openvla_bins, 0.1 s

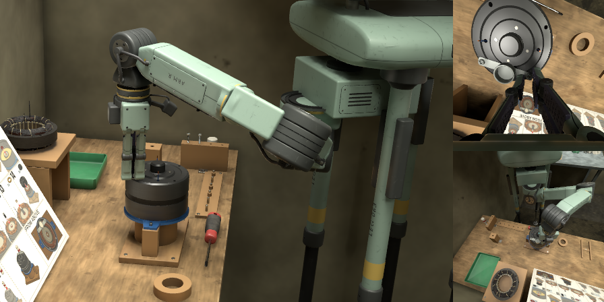R -188 35 1503, -6 93 36, 26 36 -89, 14. Base. Camera 768, 6 -93 -36

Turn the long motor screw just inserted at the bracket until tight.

128 128 127 130 93 114 29 128 128 128
